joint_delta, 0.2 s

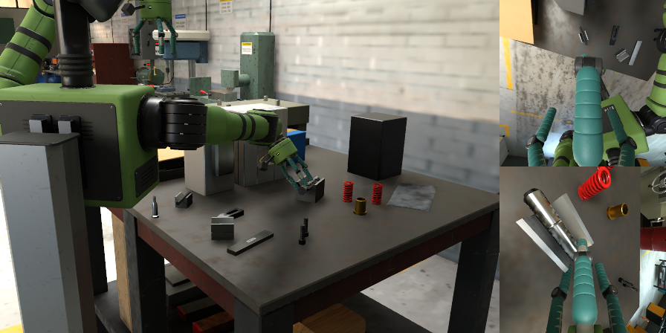R joints 78 30 -84 40 -131 102 -154, 566 -455 1080, -22 -60 -77, -23 -74 64, 48. L joints 148 -8 -118 46 154 -109 50, 412 -42 1480, 0 0 -100, 0 -100 0, 102. Torso joints 893. Camera -786 -473 1515, 95 14 -28, 14 -99 1

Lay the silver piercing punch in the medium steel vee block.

R518550533633573568521500 L501501500503500502501500
